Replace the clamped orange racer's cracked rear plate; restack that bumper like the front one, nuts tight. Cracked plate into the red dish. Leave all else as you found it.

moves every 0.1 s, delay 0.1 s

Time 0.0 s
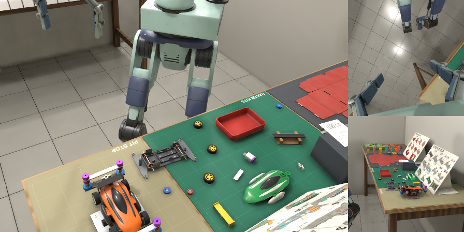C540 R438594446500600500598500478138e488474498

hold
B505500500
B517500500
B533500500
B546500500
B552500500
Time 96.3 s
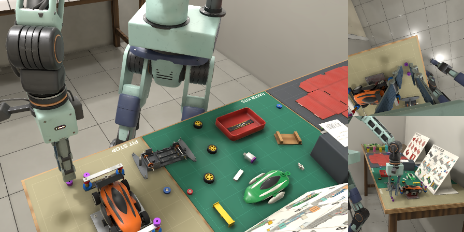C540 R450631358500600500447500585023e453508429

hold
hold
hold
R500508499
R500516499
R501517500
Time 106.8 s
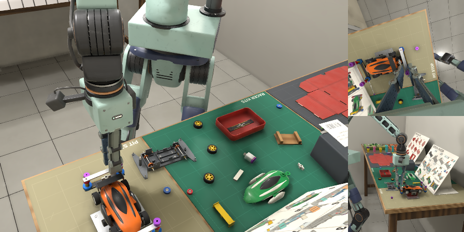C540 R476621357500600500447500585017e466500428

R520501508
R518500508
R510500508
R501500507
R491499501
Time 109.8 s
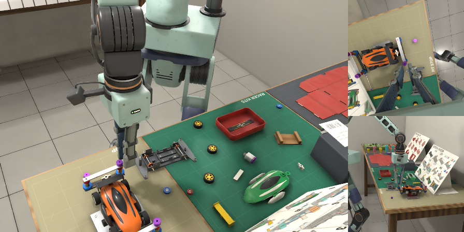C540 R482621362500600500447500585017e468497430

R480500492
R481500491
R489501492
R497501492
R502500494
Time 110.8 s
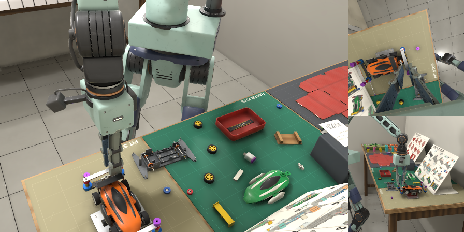C540 R476621357499600500448500585017e466500428

R505500504
R501500502
hold
hold
R500500500500500500483
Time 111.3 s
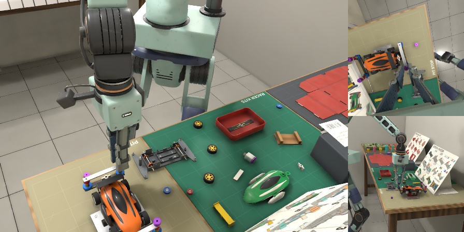C540 R479621359500600500447500585017e466499429

hold
hold
hold
R500500500500504500500
R500500500500523500500
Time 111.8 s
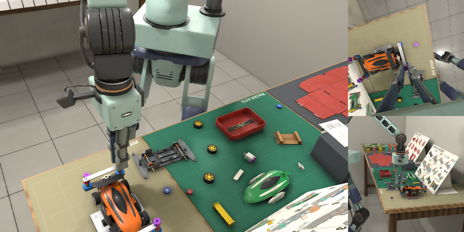C540 R479621359500600500448500585013e466498429

R500500500500544500500
R500500500500553500500
R500499500500555500500
R500499500500557500500
R500499500500557500500
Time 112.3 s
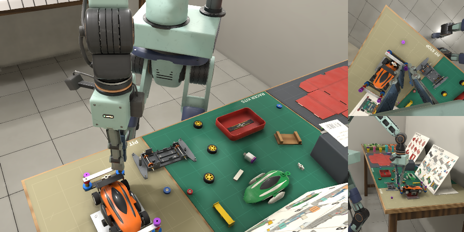C540 R479621359500600500529500596013e475495428

R500499499500556500500
R500499499500555500500
R500499500499556500500
R500499500499556500500
R500499500500556500500
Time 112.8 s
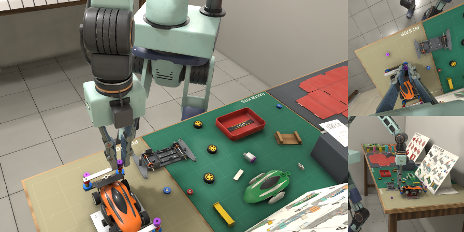C540 R479621359500600500594500533013e483494426

R500500500500556500500
R500500500500556500500
R500500500500556500500
R500500500500556500500
R501500500500551500500
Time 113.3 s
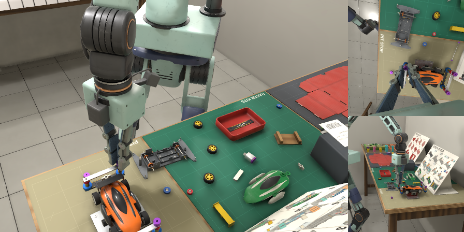C540 R479621359500600500569500428014e494494424

R501499500500533500500
R500499499500512500500
hold
hold
R500499499499500500511
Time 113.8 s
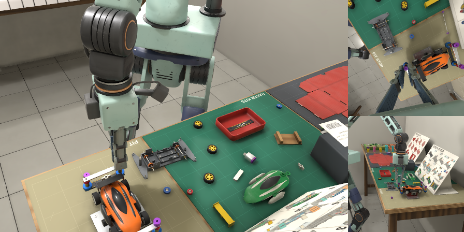C540 R479621359500600501536501407013e497494424

hold
R500500500
hold
R498496501
R496488501
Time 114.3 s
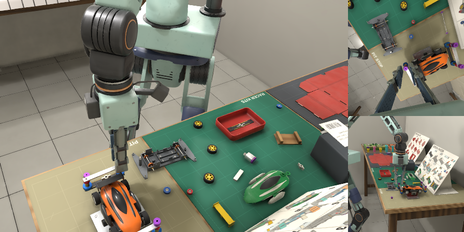C540 R479621359500600500536500407024e497494424

R493486502500492500500
R489491503500477500500
R486496504500464500500
R485498504501457500500
R486500504501456500500
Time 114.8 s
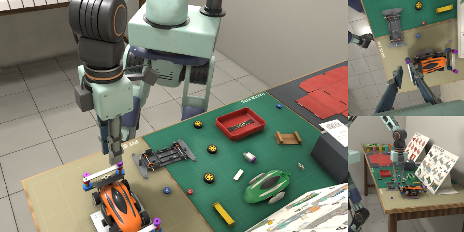C540 R473616361500600500568500427024e490491428

R485501504500454501500
R485500505500454501500
R485499504500453500500
R486500503500455500500
R485502504500454500500
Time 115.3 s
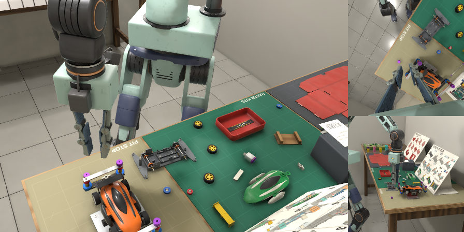C540 R465616362500600500600500504024e480492430

R486505504500459500500
R487510504500468500500
R491519503500481500500
R495530501500491500500
R499532500
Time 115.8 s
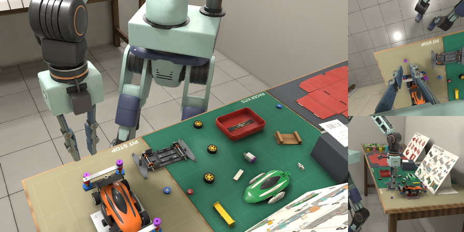C540 R459620364500600500582500557024e472494430

R500526500500500501500
R500515500
R500506500
hold
hold
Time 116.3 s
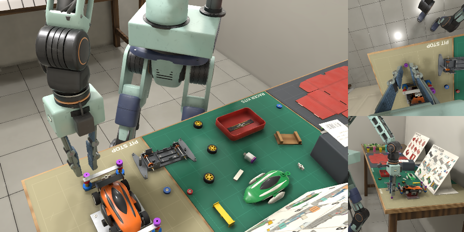C540 R459632364500600500581500559024e471500425

hold
R500508500
R500515500
R499517500
R499512500
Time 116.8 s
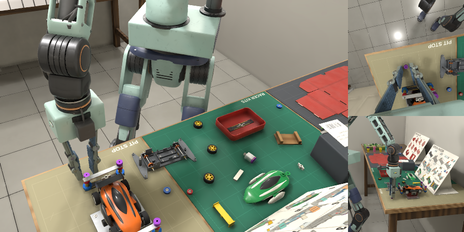C540 R459637364500600500581500559024e470503423

R500507500
hold
R500500500
R500499500500500500476
hold
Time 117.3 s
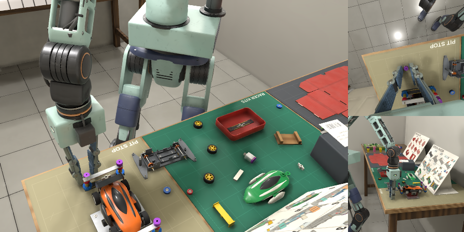C540 R459638364500600500581500559024e470504422

R500500500
hold
hold
hold
hold
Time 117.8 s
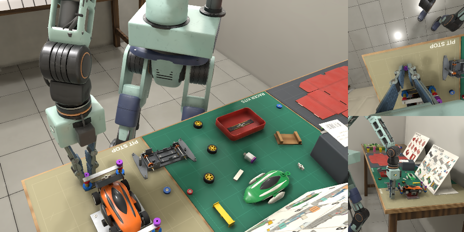C540 R459638364500600500581500559013e470503422

hold
R500490500
R500479500
R500466500
R500459500
R501460498500498500500
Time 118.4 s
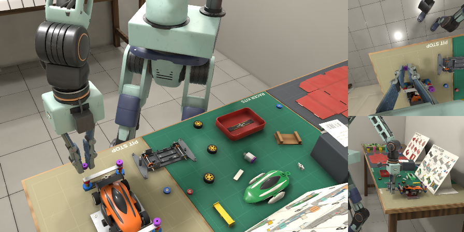C540 R459625364500600500581500559013e472496428

R501469496501494500500
R502482492501478500500
R503492488500461500500
R503498486500453500500
R504500486500453500500
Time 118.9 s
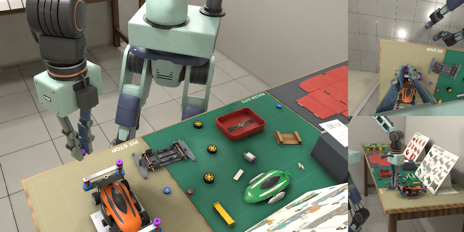C540 R460616359500600500542500591013e469495431

R504501486500453500500
R504500486500452500500
R504501486500452500500
R504502487500456500500
R503506489499471500500
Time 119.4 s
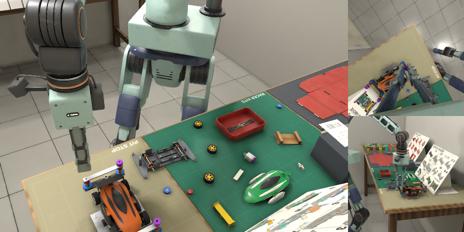C540 R463616352500600501457500590013e463502427

R502510492499489500500
hold
R500503499500499500500
R500500500
hold
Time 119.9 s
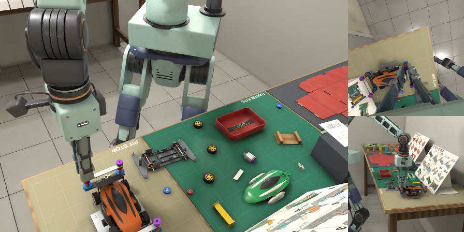C540 R463619349500600500447500585013e462505426

hold
R500502500
R500503500
R500504500
R500504500
R500503500
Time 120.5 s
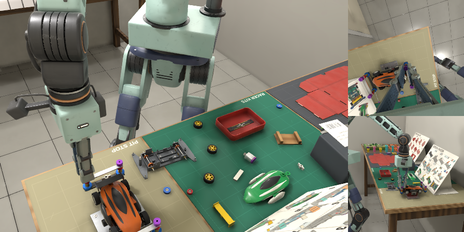C540 R463620350500600500447500585013e461505425

R500502500500504500500
R500501500500523500500
R500501500500544500500
R500501500500553500500
R500501500500555500500
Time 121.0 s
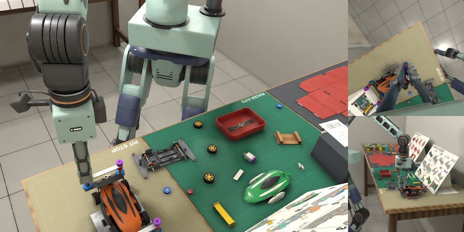C540 R463621350500600500479500598013e464504424

R500501500500556500500
R500501500500555500500
R500501500500555500500
R500501500500555500500
R500499500500555499500
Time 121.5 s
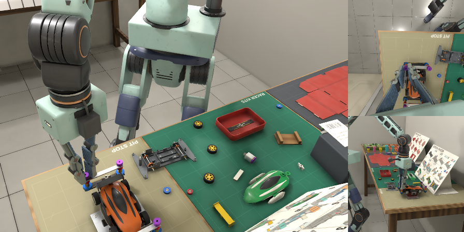C540 R463621350500600500580500560013e475501422

R500497500500552499500
R500496500500533500500
hold
hold
R500496500500500500500
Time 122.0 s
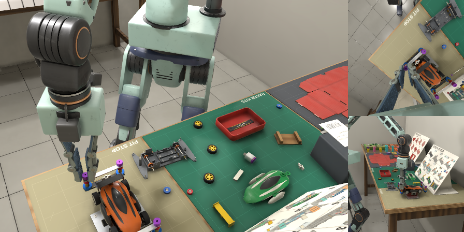C540 R463621350500600500600500504013e479501421

R500496500500500500510
R500496500500499500508
R501498500500497500500
R501503500
R500505501500495500500
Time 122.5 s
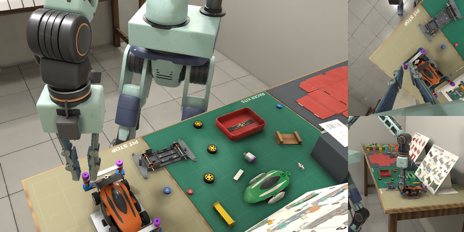C540 R463620349500600500600500507021e479501421

R499504501500477500500
R500502501500457500500
R500500500501447500500
R500500500501446500500
R500500500500446500500
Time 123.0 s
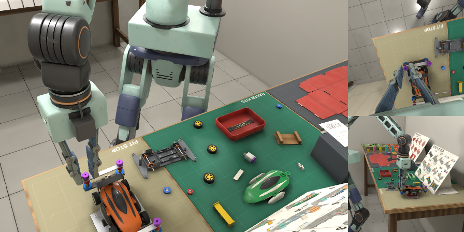C540 R463621350500600500576500565021e475502422

R500500500500446500500
R500500500500446500500
R500501500500445500496
R500501500500446500500
R500500500500450500500
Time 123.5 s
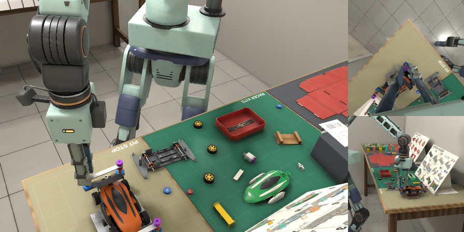C540 R463621350500600500483500599017e466504424

R499500502500469500500
R497500503500489500500
R492499499
R487500495
R490500493
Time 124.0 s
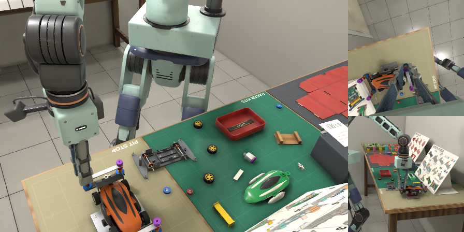C540 R461621349500600500447500585017e461506425

R499500493
R510500498
R515500505
R520500508
R519500508e503492505
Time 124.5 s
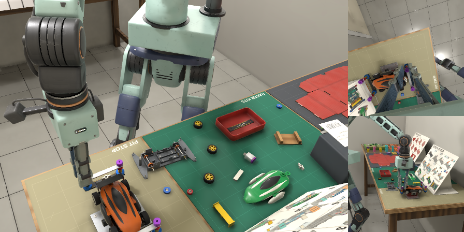C540 R463621349500600500447499585017e462506424

R510500507
R500500506
R491500502
R486500495
R481500492
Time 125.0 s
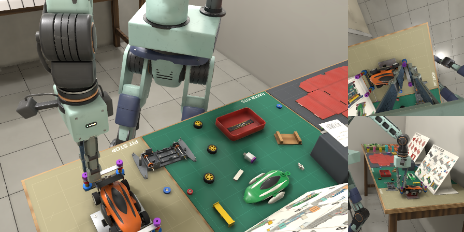C540 R464621351500600500447500585017e461505426

R482500492
R490500492
R499500493
R509500499
R514500505
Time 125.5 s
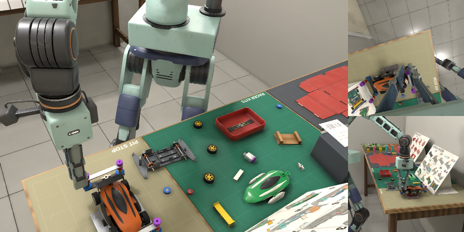C540 R460621347500600500448500585017e460508424

R519500508
R518499508
R511499508
R501500506
R491500501
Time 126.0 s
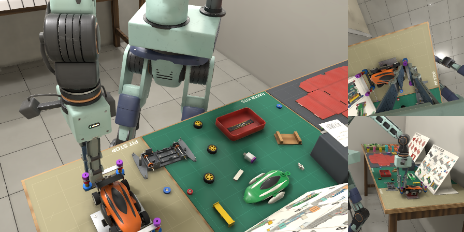C540 R467621352500600500447500585017e463504426

R485500495
R482500492
R482500492
R490500492
R500501493
